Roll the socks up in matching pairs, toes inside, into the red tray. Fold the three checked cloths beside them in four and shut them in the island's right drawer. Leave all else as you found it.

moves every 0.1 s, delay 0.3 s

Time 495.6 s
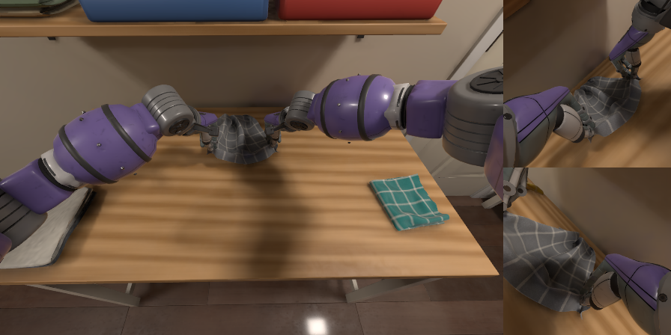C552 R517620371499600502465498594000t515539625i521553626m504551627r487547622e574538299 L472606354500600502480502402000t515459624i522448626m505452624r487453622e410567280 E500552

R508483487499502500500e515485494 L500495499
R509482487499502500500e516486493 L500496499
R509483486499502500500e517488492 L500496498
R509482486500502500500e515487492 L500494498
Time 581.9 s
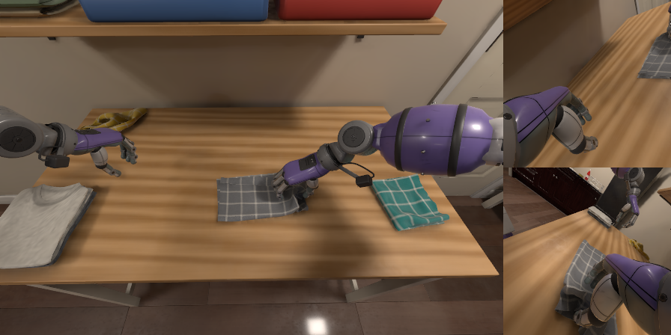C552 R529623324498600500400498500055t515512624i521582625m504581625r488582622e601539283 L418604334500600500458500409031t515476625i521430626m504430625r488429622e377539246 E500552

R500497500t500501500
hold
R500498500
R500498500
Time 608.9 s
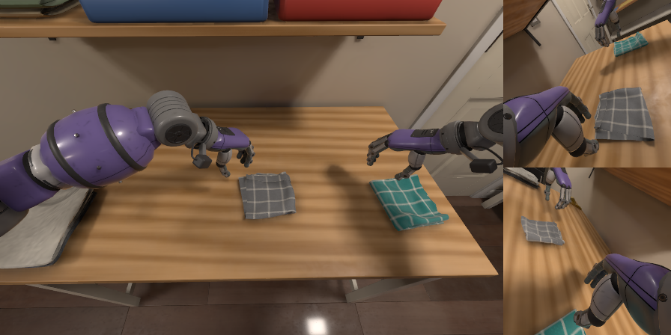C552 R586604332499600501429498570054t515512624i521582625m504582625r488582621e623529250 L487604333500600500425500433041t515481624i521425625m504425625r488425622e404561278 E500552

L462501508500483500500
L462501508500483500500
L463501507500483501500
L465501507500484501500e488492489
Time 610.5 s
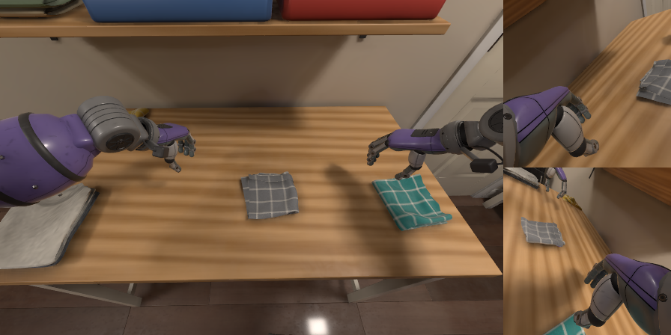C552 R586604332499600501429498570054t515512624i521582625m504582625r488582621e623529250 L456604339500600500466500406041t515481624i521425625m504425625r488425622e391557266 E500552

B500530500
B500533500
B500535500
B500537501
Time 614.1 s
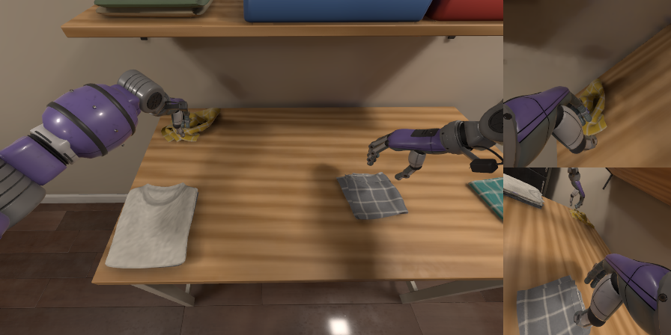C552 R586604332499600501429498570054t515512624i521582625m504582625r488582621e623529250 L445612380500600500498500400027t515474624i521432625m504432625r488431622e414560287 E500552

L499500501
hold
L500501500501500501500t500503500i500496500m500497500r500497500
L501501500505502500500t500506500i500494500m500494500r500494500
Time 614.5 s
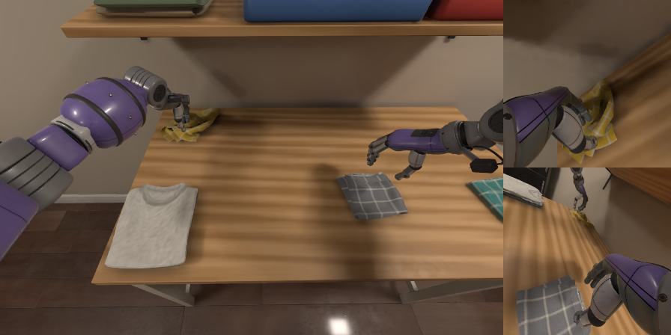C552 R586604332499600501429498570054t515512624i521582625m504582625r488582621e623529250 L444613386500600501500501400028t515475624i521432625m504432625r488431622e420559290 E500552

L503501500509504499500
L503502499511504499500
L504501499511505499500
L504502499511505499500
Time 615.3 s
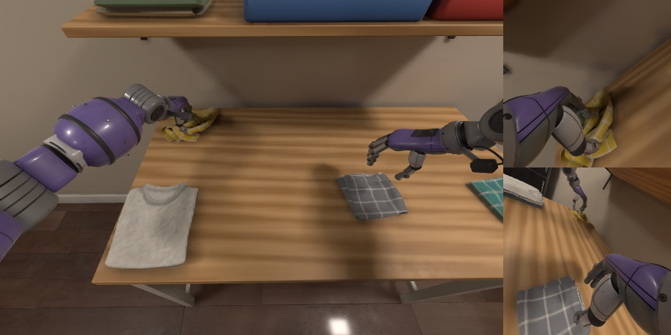C552 R586604332499600501429498570054t515512624i521582625m504582625r488582621e623529250 L446614387503597523491524403040t515481624i521426625m504426625r488425622e413565283 E500552

L503503499511504499500
L502505500508503499500
L501508502
L500509503502500500500
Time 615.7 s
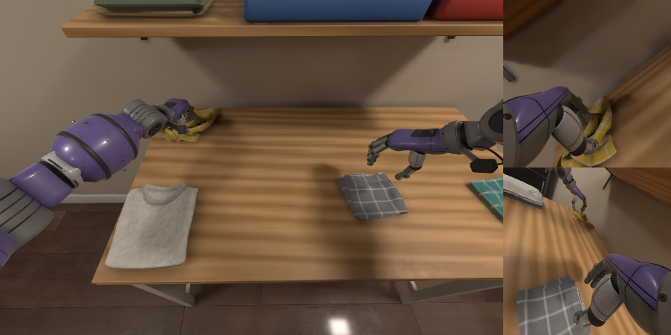C552 R586604332499600501429498570054t515512624i521582625m504582625r488582621e623529250 L448614387506592538485539409040t515481624i521426625m504426625r488425622e411569279 E500552

L500510503
L500509502501500500500
L500509502502500500500
L500509502
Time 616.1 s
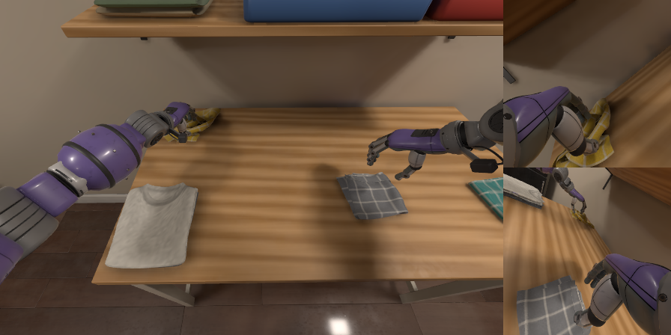C552 R586604332499600501429498570054t515512624i521582625m504582625r488582621e623529250 L448618388507591542484542411040t515481624i521426625m504426625r488425622e413572278 E500552

L500508501
L499507501
L500507500
L500505500
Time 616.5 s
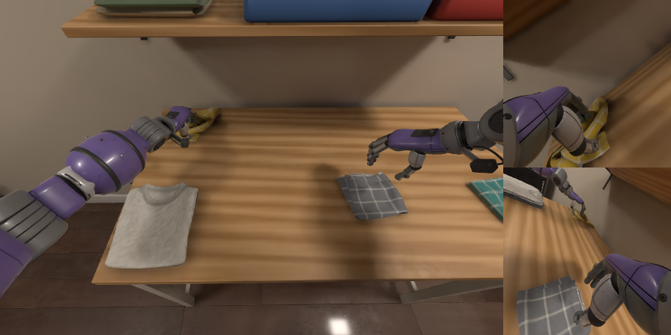C552 R586604332499600501429498570054t515512624i521582625m504582625r488582621e623529250 L448621389507590543484544412040t515481624i521426625m504426625r488425622e415574278 E500552

hold
hold
L500502497499500500500
L500501493
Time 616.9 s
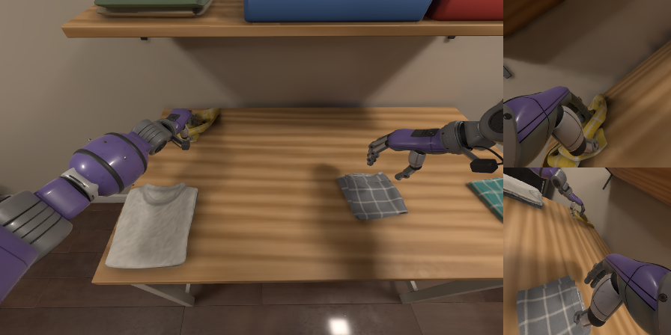C552 R586604332499600501429498570054t515512624i521582625m504582625r488582621e623529250 L448623389507590543484544412039t515480624i521426625m504426625r488425622e415574278 E500552

L501501490499500500500
L500501489498500500500t500503500
L500501490e492499494
L501501490499500500500e493500494
L501501490499500500500t500503501e494501494
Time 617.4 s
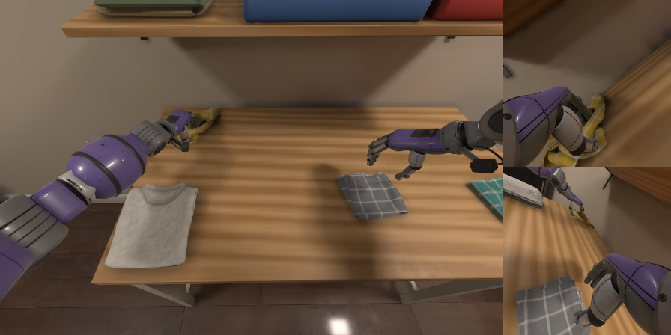C552 R586604332499600501429498570054t515512624i521582625m504582625r488582621e623529250 L448623386507590542484543411038t515479624i521426625m504426625r488425622e413575276 E500552

L501501490498500500500
L501501490
L500502490498500501500t501504500
L500501490
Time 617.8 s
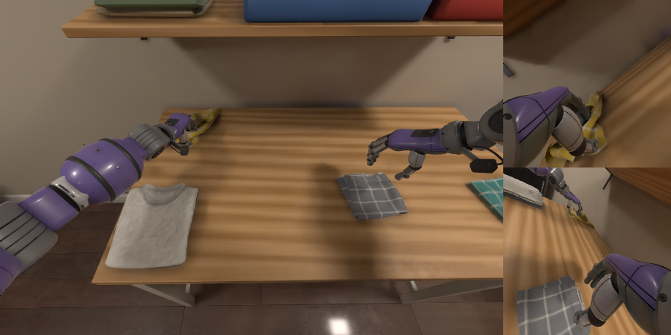C552 R586604332499600501429498570054t515512624i521582625m504582625r488582621e623529250 L448623382507591540484541410038t515479624i521426625m504426625r488425622e410575273 E500552

L500501490499500500500
L501501490499500500500
L500502491498500500500t500504501
L500501494t500505501
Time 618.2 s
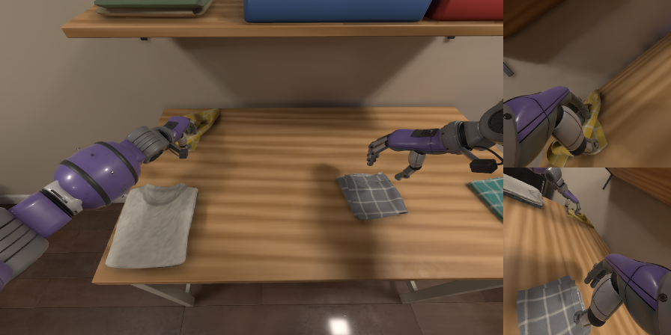C552 R586604332499600501429498570054t515512624i521582625m504582625r488582621e623529250 L449623378506592538484539409039t515480624i521426625m504426625r488425622e408576271 E500552

hold
hold
hold
hold
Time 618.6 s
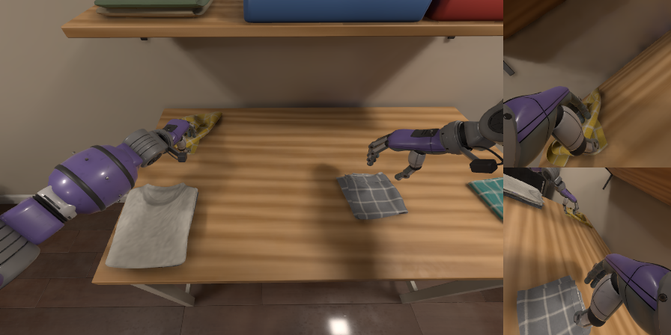C552 R586604332499600501429498570054t515512624i521582625m504582625r488582621e623529250 L449623374506593537484537409039t515480624i521426625m504426625r488425622e406576269 E500552

L503501499504502499500
L505500497508504498500
L506500496510505498500
L506500496509504498500
L509501496506503499500t501504500
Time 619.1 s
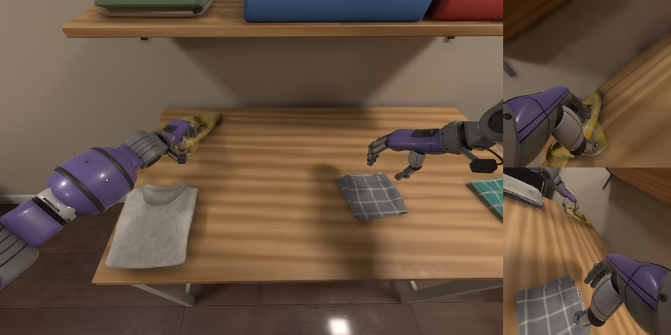C552 R586604332499600501429498570054t515512624i521582625m504582625r488582621e623529250 L450623374509591541482542411040t514481625i521426625m504426625r488425622e406577267 E500552

L511501497503503499500
L512501497
L512501497500502500500
L512501496500502500500t502503500
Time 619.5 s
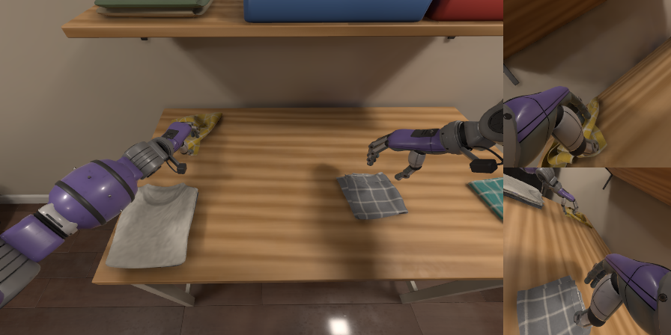C552 R586604332499600501429498570054t515512624i521582625m504582625r488582621e623529250 L453622373512587548478550416040t514481624i521426625m504426625r488425622e407580264 E500552

L511501496
L512501496500502500500t502502500
L512501497500502500500
L512501497500502500500
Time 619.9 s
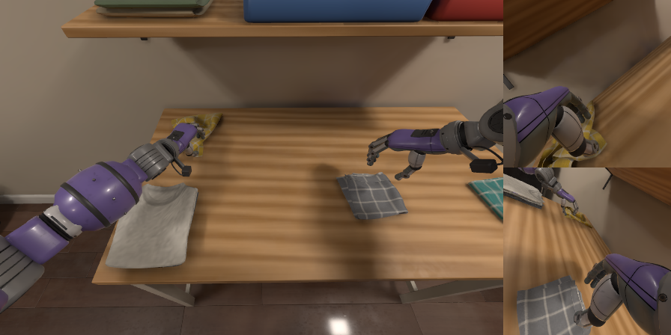C552 R586604332499600501429498570054t515512624i521582625m504582625r488582621e623529250 L458622371513587548476550417041t515482624i521426625m504426625r488425622e408582264 E500552

L511501496500502499500t501502501
L511501496500502499500t501502501
L511501496500502500500t501502501
L512501496
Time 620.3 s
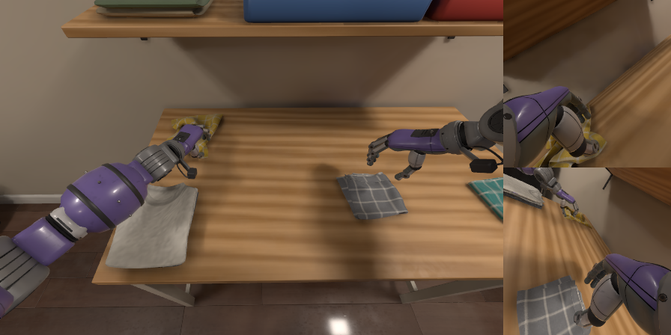C552 R586604332499600501429498570054t515512624i521582625m504582625r488582621e623529250 L462622369515587547474550417041t515482624i521426625m504426625r488425622e409582264 E500552

L511501496500502500500t501502500
L511501497
L510501497500502500500
L507501498
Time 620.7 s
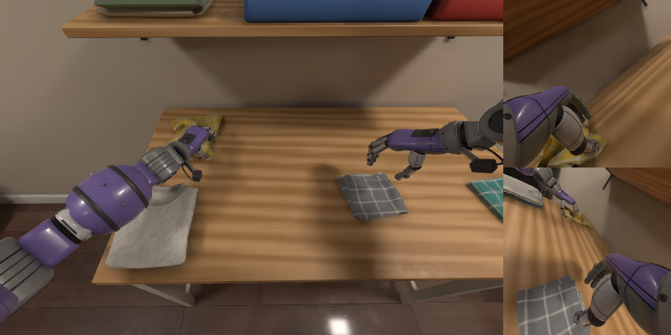C552 R586604332499600501429498570054t515512624i521582625m504582625r488582621e623529250 L467622368516587547472550418040t515481625i521426625m504426625r488425622e410583264 E500552

L503501499
hold
hold
L500502501497497501500t500499500i500501500m500502500r500503500
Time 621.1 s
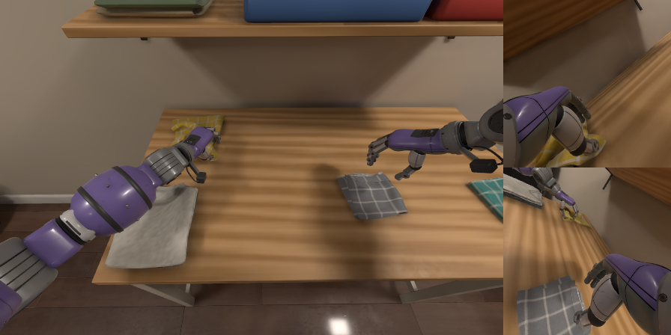C552 R586604332499600501429498570054t515512624i521582625m504582625r488582621e623529250 L470622367517587547470550418040t515480624i521426625m504426625r488425622e411584264 E500552

L500503501493494502500t500496500i500504500m500504500r500505500e503497508
L501503502491493502500t500496500m500504500r500505500
L500502502491493502500t500497500i500503500m500504500r500505500
L499502501491493502500t500497500i500503500m500504500
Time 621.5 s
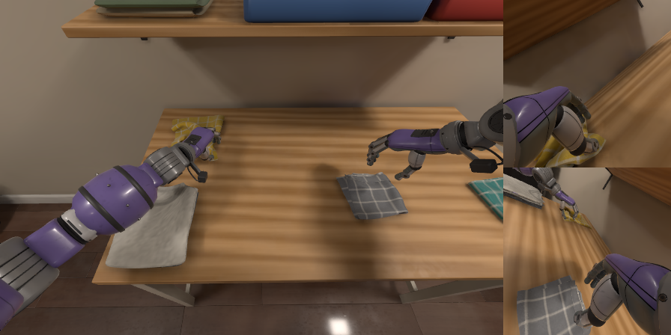C552 R586604332499600501429498570054t515512624i521582625m504582625r488582621e623529250 L470623366514589543473545415035t515478624i521428625m504428625r488428622e412583265 E500552

L499502501491493502500i500503500
L499502501490493502500t500498500i500501500m500501500r500503500
L499502501490494502500t501487497i500506499m500503499r500504500
L500502501491494502500t502478493i499512497m500506498
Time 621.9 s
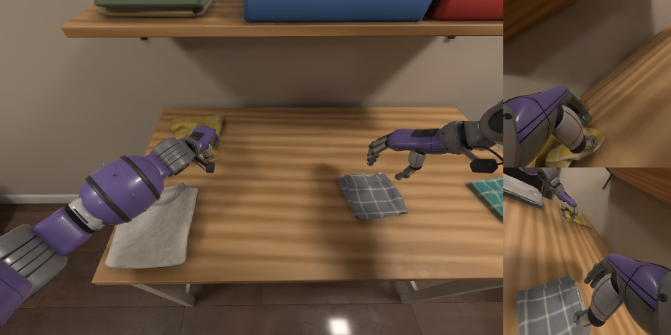C552 R586604332499600501429498570054t515512624i521582625m504582625r488582621e623529250 L469624366507594532481533408026t515473624i521432625m504433625r488433622e414582269 E500552

L500502502491494502500t502482494m500506498r500503500
L499502502490494502500t499512503i500495501m500498501r500497500
L500502502489495501500i501491503
L500502502489496501500
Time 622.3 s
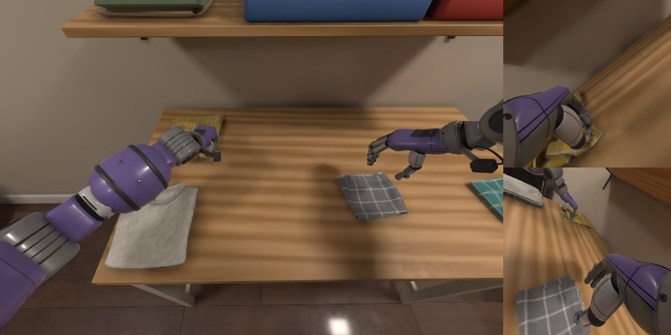C552 R586604332499600501429498570054t515512624i521582625m504582625r488582621e623529250 L469625366502598519489519402000t517454619i520442623m504438623r488437622e418581274 E500552

Lt500507502i500498501
Lt500506502m500498501
L499501499500499500500t500506502
Lt500507502m499497502
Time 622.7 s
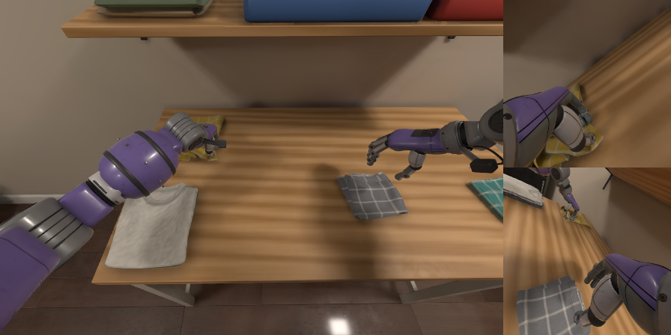C552 R586604332499600501429498570054t515512624i521582625m504582625r488582621e623529250 L469626367500600506494506400020t515469623i521433626m504435624r488433622e422578279 E500552

L500502499500500500500t500506501
L500500500t501506501
hold
Lt501505500
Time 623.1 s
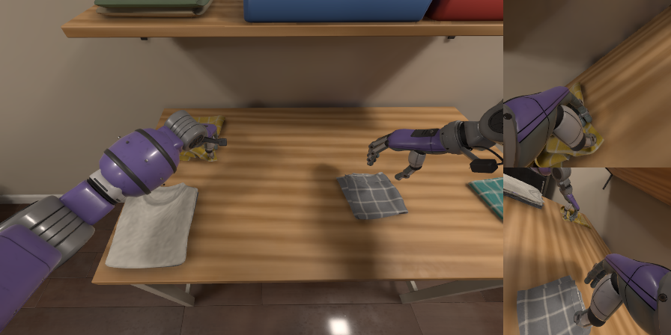C552 R586604332499600501429498570054t515512624i521582625m504582625r488582621e623529250 L469625367500600506495506400022t514471625i521433626m504434626r488433622e422578279 E500552

L500501500m500499500
hold
L500501500
L500502500498500500500t500502501
L500503501497499500500m501499500
L500504501497499500500t500501501
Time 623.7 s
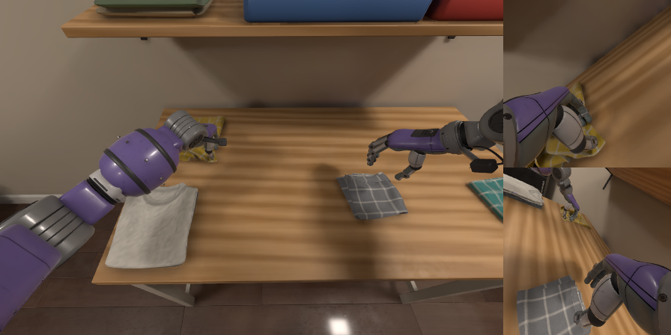C552 R586604332499600501429498570054t515512624i521582625m504582625r488582621e623529250 L469625367500600506494506400026t515475624i521433626m504433626r488433622e422578279 E500552

L499505500498500500500t501501500
Lt501500500m500499500
hold
Lt501500500
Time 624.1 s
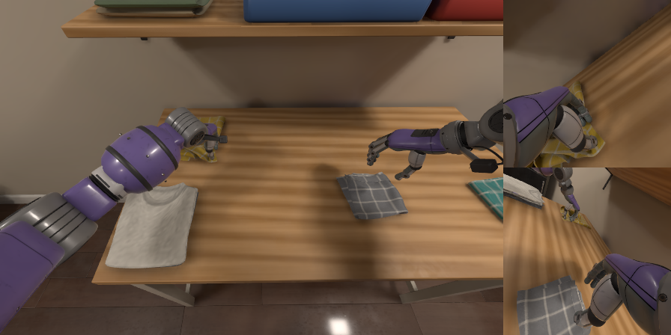C552 R586604332499600501429498570054t515512624i521582625m504582625r488582621e623529250 L469626367500600502495502400026t515474625i521433626m504433625r488433622e423578280 E500552

hold
Lt500494500i500506500m500504500r500505500
hold
Lt500494500i500506500m500505500r500506500
Lt500494499i500506499m500505500r500506500
Lt501494499i500506499m500505500r500506500
Lt501494500i500505500m500505500r500506500
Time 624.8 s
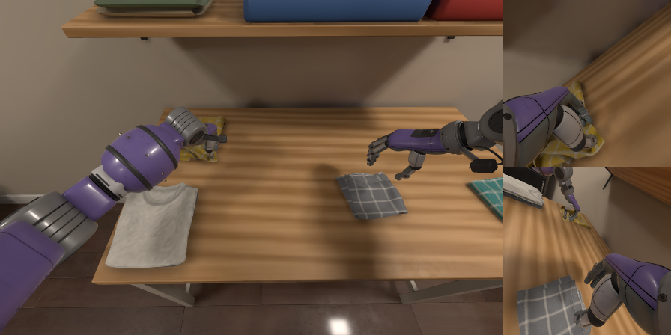C552 R586604332499600501429498570054t515512624i521582625m504582625r488582621e623529251 L469626367500600502495502400018t515471625i521439626m504436625r488437622e423578280 E500552

Li500504500m500504500r500506500
Lt500495500i500504500m500504500r500506499
Lt500493500i500505500m500504501r500506499
Lt500493499m500504500r500506500
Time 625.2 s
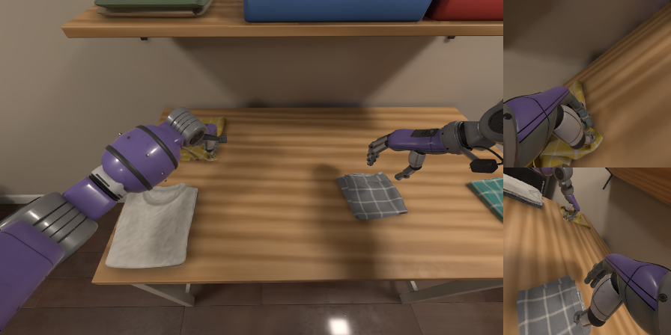C552 R586604332499600501429498570054t515512624i521582625m504582625r488582621e623529251 L468626367500600502495502400007t515466625i521445625m504443625r488445622e423578280 E500552

Lt501492499i500505499m500505500
Lm500505500
Lt501496499i500502500m500501500
Lt502485495i499507497m500503498
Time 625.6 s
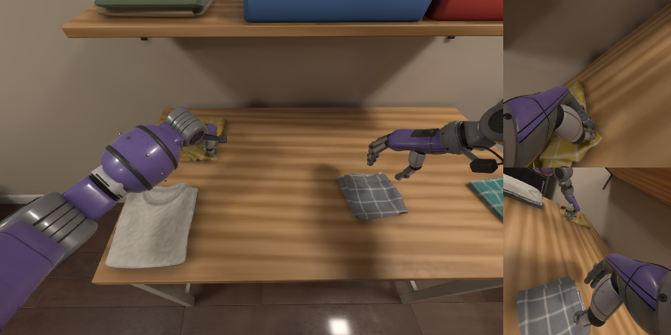C552 R586604332499600501429498570054t515512624i521582625m504582625r488582621e623529251 L468626367500600502495502400000t514463625i521449626m504447625r488452622e423578280 E500552

Lt503474490i498513494m500506496
Lt504466485i498516492m500509495
hold
hold
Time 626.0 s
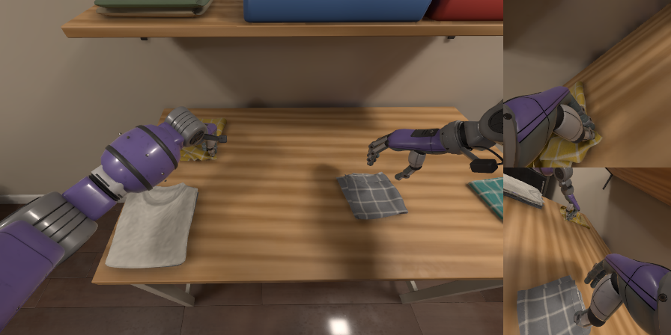C552 R586604332499600501429498570054t515512624i521582625m504582625r488582621e623529250 L469626367500600502495502400000t514461625i520455624m504447625r488453622e423578280 E500552

Lt506470486m502509496
hold
hold
hold
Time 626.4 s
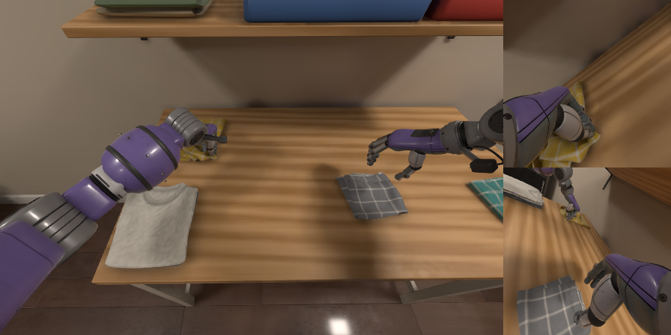C552 R586604332499600501429498570054t515512624i521582625m504582625r488582621e623529251 L469626367500600502495502400000t512459625i521455624m503447625r488453622e423578280 E500552

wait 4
L500499500
L501493499
L502488499
L503484497
L506481495
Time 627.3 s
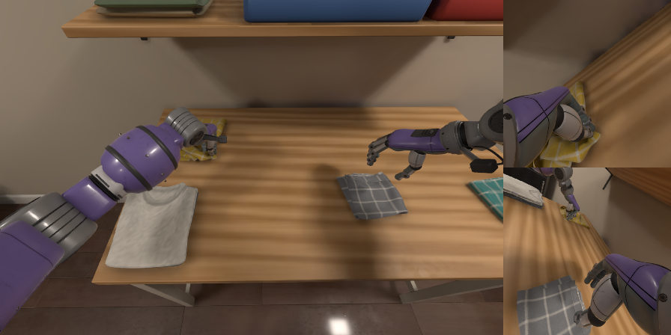C552 R586604332499600501429498570054t515512624i521582625m504582625r488582621e623529250 L468625367500600502495502400000t513459625i521455624m504447626r488453622e423577280 E500552

L507481494
L505488496
hold
L500500500499500500500
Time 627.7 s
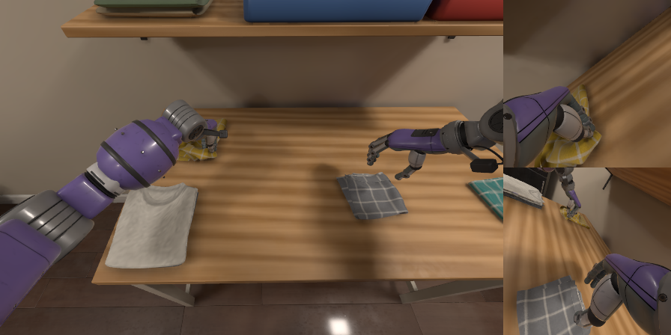C552 R586604332499600501429498570054t515512624i521582625m504582625r488582621e623529250 L470618365500600502495502400000t513459625i521455624m504447626r488453622e422576281 E500552

hold
hold
L503493497
L505485494
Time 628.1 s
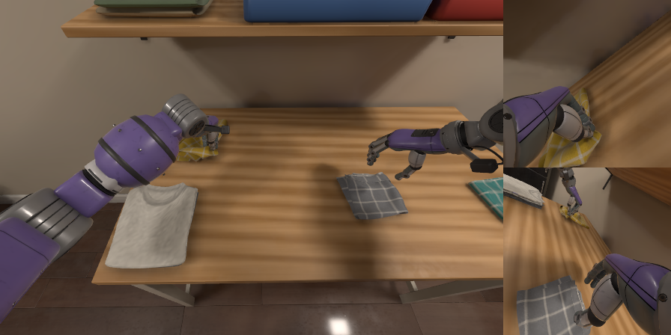C552 R586604332499600501429498570054t515512624i521582625m504582625r488582621e623529250 L471616364500600501495501400000t513459625i521455624m504447626r488453622e422576281 E500552

L505480493500501500500
L505481493
L506481494500501500500
L506481494500501500500
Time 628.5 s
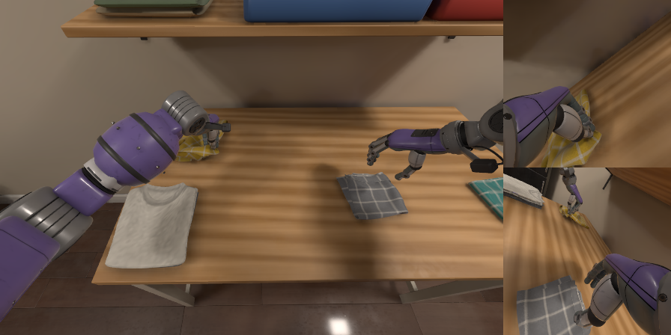C552 R586604332499600501429498570054t515512624i521582625m504582625r488582621e623529250 L472612363500600501495501400000t513459625i521455624m504447626r488453622e421575281 E500552

L506480493500501500500e497492504
L505480491500502500500
L506478491
L506480491499502500500
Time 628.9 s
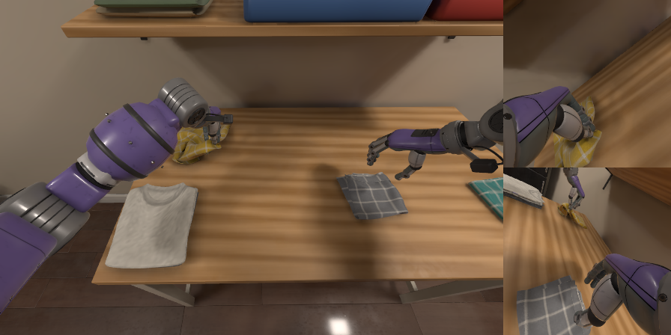C552 R586604332499600501429498570054t515512624i521582625m504582625r488582621e623529250 L475604360500600502493502400000t513459625i521455624m504447626r488453622e420573282 E500552

L506480491499502500500
L506479491
L506479491500502500500
L506479491
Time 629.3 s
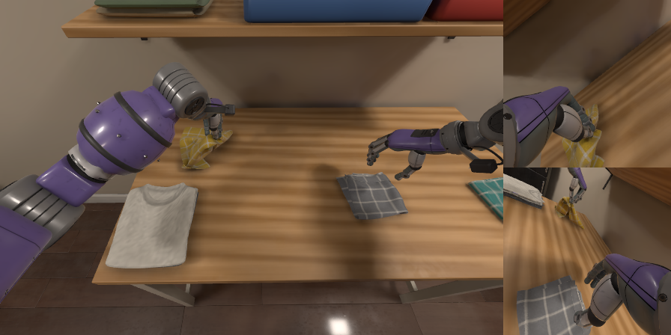C552 R586604332499600501429498570054t515512624i521582625m504582625r488582621e623529250 L477596356500600502491502400000t513459625i521455624m504447626r488453622e420570284 E500552

L506478491500502500500
L507478491500502500500
L506478491499502500500
L506477490499502500500
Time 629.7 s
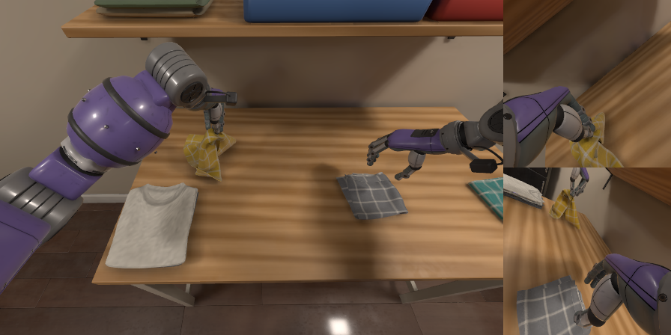C552 R586604332499600501429498570054t515512624i521582625m504582625r488582621e623529250 L479587352500600502488502401000t513459625i521455624m504447626r488453622e420568286 E500552

L506478490
L506477490500502500500
L506478490500502500500
L506477490500502500500
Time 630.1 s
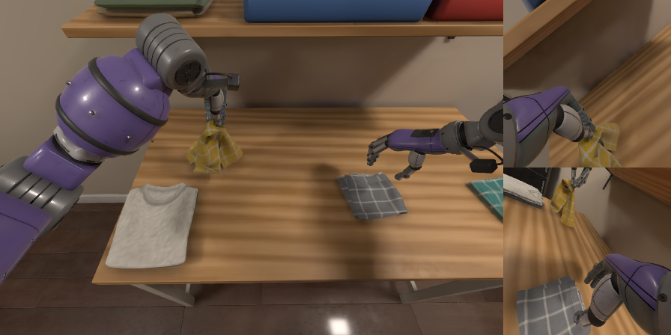C552 R586604332499600501429498570054t515512624i521582625m504582625r488582621e623529250 L482578348501600501485501401000t513459625i521455624m504447626r488453622e422564289 E500552

L506477492e504486509
L505475493500502501500e503483510
L505475494e501480509
L505474494500502500500e499476509
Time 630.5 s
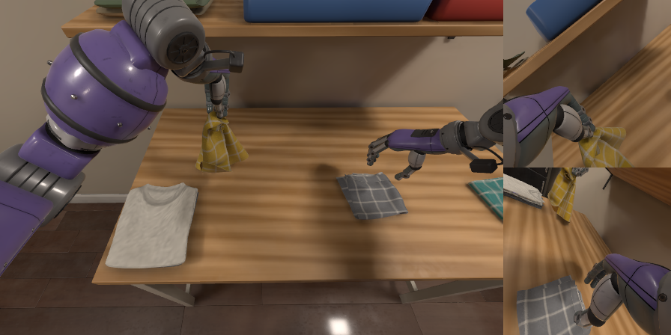C552 R586604332499600501429498570054t515512624i521582625m504582625r488582621e623529250 L485568344501600501483502401000t513459625i521455624m504447626r488453622e423560292 E500552

L505474494e497473508
L505475494499502500500e497472507
L504474495e498471506
L503476497e497472505
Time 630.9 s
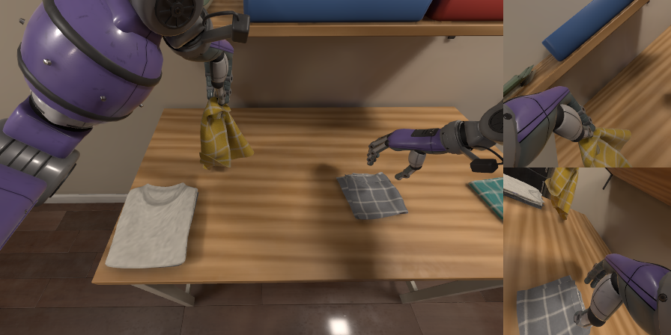C552 R586604332499600501429498570054t515512624i521582625m504582625r488582621e623529250 L487557341500600502481502402000t513459625i521454624m504447626r488453622e423550295 E500552

L503476498e497472504
L503477498e497473502
L502485498e499483501
hold
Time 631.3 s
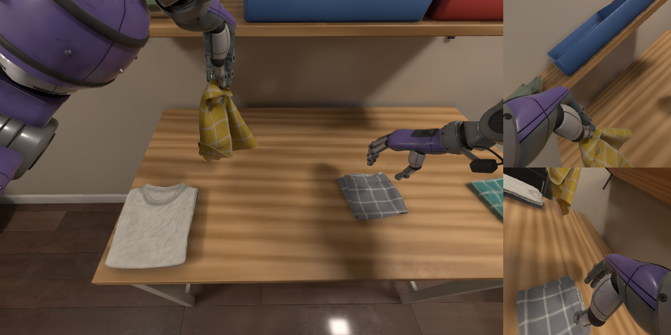C552 R586604332499600501429498570054t515512624i521582625m504582625r488582621e623529250 L488547340500600501479501402000t513459625i521454624m504447626r488453622e422538298 E500552

hold
L500499501
hold
hold
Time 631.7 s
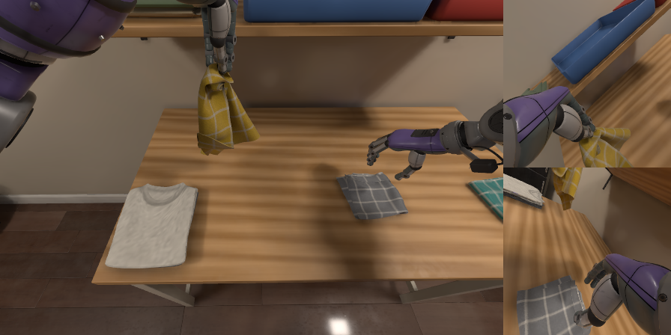C552 R586604332499600501429498570054t515512624i521582625m504582625r488582621e623529250 L489542339500600501479501402000t513459625i521454624m504447626r488453622e422534298 E500552

hold
hold
hold
hold
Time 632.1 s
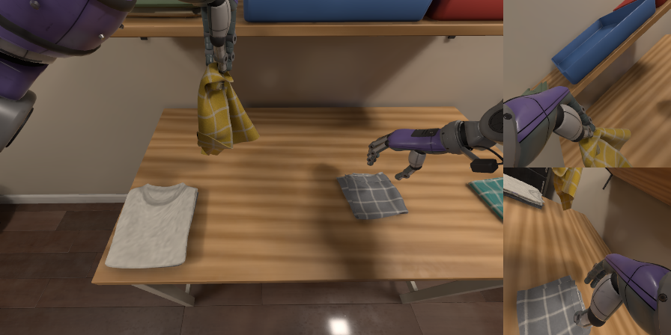C552 R586604332499600501429498570054t515512624i521582625m504582625r488582621e623529250 L489542339500600501479501402000t513459625i521454624m504447626r488453622e422534298 E500552

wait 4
R499499500499501501500t500501500m500499500
R494496499497504504500t500505500i500495500m500495500r500495500
R488492499494507508500
R484490498492508511500t500501500i500499500m500499500
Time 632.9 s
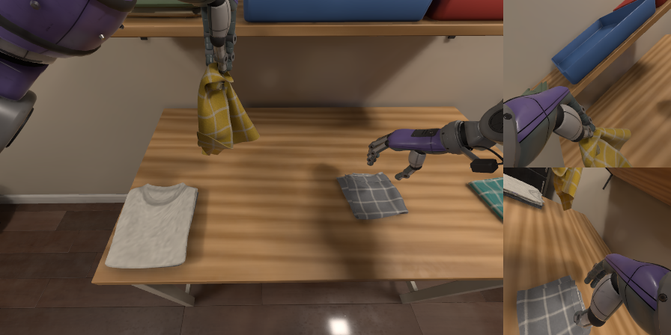C552 R586604332498600501429498570054t515513624i521582625m504581625r488582621e623529250 L489542339500600501479501402000t513459625i521454624m504447626r488453622e422534298 E500552

R484490498491508511500t501507500i500497500m500498500
R485491497491509511500t500501500i500498500m500499500
R485491498491509511500t500504500i500497500m500498500
R484491498491509511500t500498500i501500500
